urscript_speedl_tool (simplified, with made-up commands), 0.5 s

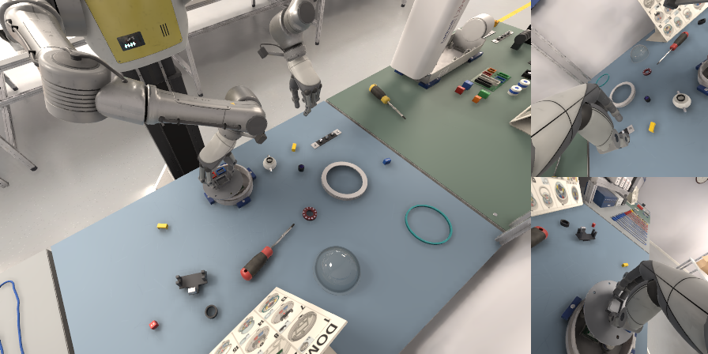R -155 632 454, 0 100 -1, -82 -1 -57, 32, tips 15 26 134, 26 74 136, 7 74 136, -11 47 60. L 90 561 671, -1 100 0, -57 0 82, 14, tips 15 -29 134, 16 -73 135, 7 -47 80, -11 -43 71. Base. Camera 705, -3 81 59, 100 4 0

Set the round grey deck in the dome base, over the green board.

right: speedl(in_tool([-0.014, -0.044, 0.001, 0.00, -0.01, -0.04]), a=5)
right: rq_move(214)
right: set_thumb([0.000, 0.000, 0.000])
right: set_index([0.000, 0.000, 0.000])
right: set_middle([0.000, 0.000, 0.000])
right: set_ring([0.000, 0.000, 0.000])
left: speedl(in_tool([0.000, 0.000, 0.000, 0.00, 0.00, 0.00]), a=5)
left: rq_move(220)
left: set_thumb([0.000, 0.000, 0.000])
left: set_index([0.000, 0.000, 0.000])
left: set_middle([0.000, 0.000, 0.000])
left: set_ring([0.000, 0.000, 0.000])
set_base([0.000, 0.000, 0.000])
